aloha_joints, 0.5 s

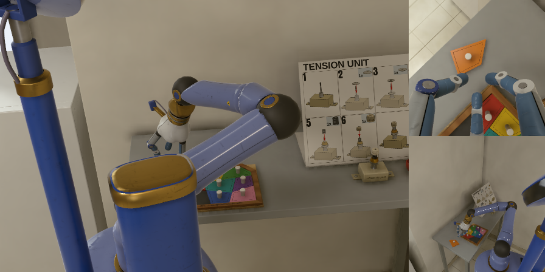R joints 99 66 93 129 112 -53 -64, 437 -135 85, 37 22 -90, 6 -98 -22, 31, tips 0 -23 146, 20 12 146, -20 12 146. Torso joints 470. Camera -951 113 994, 82 -22 -52, -29 -95 -7
[1.729, 1.159, 1.630, 2.243, 1.962, -0.922, -1.109, 0.22, 0.000, -0.023, 0.146, 0.020, 0.012, 0.146, -0.020, 0.012, 0.146, 0.470]

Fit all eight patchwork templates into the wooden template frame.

[1.534, 0.945, 1.493, 2.326, 1.713, -0.716, -0.391, 0.22, 0.000, -0.024, 0.146, 0.021, 0.012, 0.146, -0.020, 0.012, 0.146, 0.470]
